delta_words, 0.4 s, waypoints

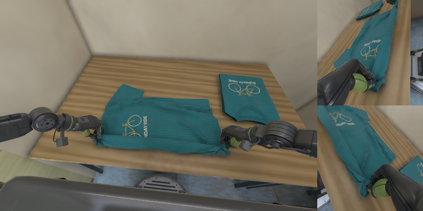R 290 567 186, -3 96 -27, -39 24 89, 0, tips 17 43 123, 16 58 125, 4 49 126, -13 47 122, -27 49 110. L -282 569 233, -2 99 -14, -78 -11 -62, 0, tips 13 -37 125, 22 -50 126, 3 -51 127, -12 -47 122, -28 -49 109. Base. Head 6 54. Camera 628, 0 81 58, 100 0 0

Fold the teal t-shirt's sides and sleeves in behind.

R up 46 away 16 tipaway 2 cw 1t504539475i504479491m501486492r500500500l500500500 L left 2 up 45 away 17 tipaway 2 ccw 1 open 1t509452472i496526486m502516491r500500500l500500500 B500500500
